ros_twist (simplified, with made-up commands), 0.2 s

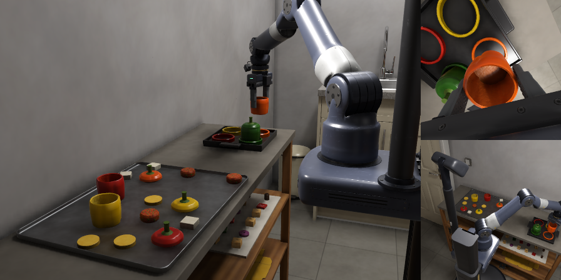R 440 -452 146, 0 0 -100, -33 -94 0, 69. Base. Camera -5 1082 461, 38 -88 -28, -92 -39 -3

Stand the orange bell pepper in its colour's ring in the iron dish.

twist: {linear: {x: 0.007, y: 0.006, z: -0.160}, angular: {x: 0.00, y: 0.00, z: 0.00}}
gripper: {position: 0.067}
cmd_vel: {linear: {x: 0.000, y: 0.000}, angular: {z: 0.00}}
